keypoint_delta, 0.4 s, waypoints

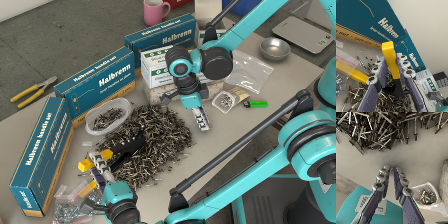R 147 846 719, 37 93 -4, 11 0 99, 11. L -158 765 506, -50 13 86, 22 -93 28, 21. Camera 870, 3 74 67, 100 -4 0

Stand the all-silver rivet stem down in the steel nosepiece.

R500503499 L500500500495520494505480506
